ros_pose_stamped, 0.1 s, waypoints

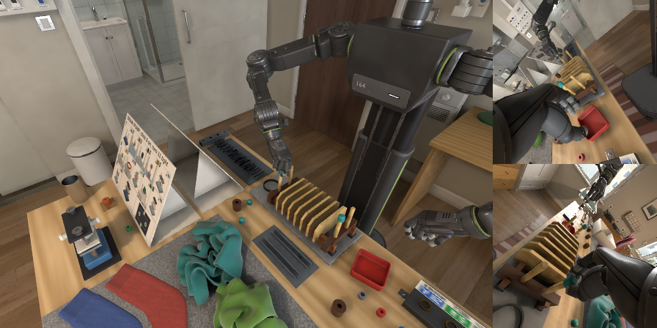R 440 -78 155, 12 2 -99, 13 99 4, 9, tips 10 28 105, 20 50 106, 5 49 104, -9 36 47, -18 35 43. L 369 341 187, 1 1 -100, -22 98 1, 29, tips 13 -19 104, 20 -60 105, 5 -60 105, -8 -34 55, -18 -33 50. Base. Camera 917 368 734, -46 -61 -65, -79 61 -2
right_pose: {position: {x: 0.4402, y: -0.0780, z: 0.1545}, orientation: {x: 0.066, y: 0.996, z: 0.016, w: 0.058}}
right_gripper: {position: 0.0089}
right_thumb: {thumb_x: 0.0101, thumb_y: 0.0281, thumb_z: 0.1045}
right_index: {index_x: 0.0200, index_y: 0.0501, index_z: 0.1063}
right_middle: {middle_x: 0.0046, middle_y: 0.0491, middle_z: 0.1045}
right_ring: {ring_x: -0.0088, ring_y: 0.0362, ring_z: 0.0471}
right_little: {little_x: -0.0184, little_y: 0.0353, little_z: 0.0431}
left_pose: {position: {x: 0.3685, y: 0.3407, z: 0.1866}, orientation: {x: -0.109, y: 0.994, z: 0.004, w: 0.005}}
left_gripper: {position: 0.0285}
left_thumb: {thumb_x: 0.0126, thumb_y: -0.0188, thumb_z: 0.1044}
left_index: {index_x: 0.0201, index_y: -0.0601, index_z: 0.1051}
left_middle: {middle_x: 0.0051, middle_y: -0.0598, middle_z: 0.1050}
left_ring: {ring_x: -0.0081, ring_y: -0.0338, ring_z: 0.0552}
left_little: {little_x: -0.0183, little_y: -0.0330, little_z: 0.0496}
base: {forward: 0.0000, left: 0.0000, turn_left: 0.000}

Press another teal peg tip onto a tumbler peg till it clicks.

right_pose: {position: {x: 0.4404, y: -0.0781, z: 0.1470}, orientation: {x: 0.065, y: 0.996, z: 0.015, w: 0.057}}
right_gripper: {position: 0.0003}
right_thumb: {thumb_x: 0.0159, thumb_y: 0.0533, thumb_z: 0.0943}
right_index: {index_x: 0.0169, index_y: 0.0334, index_z: 0.0998}
right_middle: {middle_x: 0.0046, middle_y: 0.0400, middle_z: 0.1000}
right_ring: {ring_x: -0.0090, ring_y: 0.0356, ring_z: 0.0477}
right_little: {little_x: -0.0181, little_y: 0.0353, little_z: 0.0432}
left_pose: {position: {x: 0.3690, y: 0.3411, z: 0.1856}, orientation: {x: -0.114, y: 0.994, z: 0.003, w: 0.005}}
left_gripper: {position: 0.0288}
left_thumb: {thumb_x: 0.0127, thumb_y: -0.0189, thumb_z: 0.1044}
left_index: {index_x: 0.0201, index_y: -0.0601, index_z: 0.1050}
left_middle: {middle_x: 0.0052, middle_y: -0.0597, middle_z: 0.1050}
left_ring: {ring_x: -0.0082, ring_y: -0.0338, ring_z: 0.0545}
left_little: {little_x: -0.0182, little_y: -0.0332, little_z: 0.0494}
base: {forward: 0.0000, left: 0.0006, turn_left: 0.000}
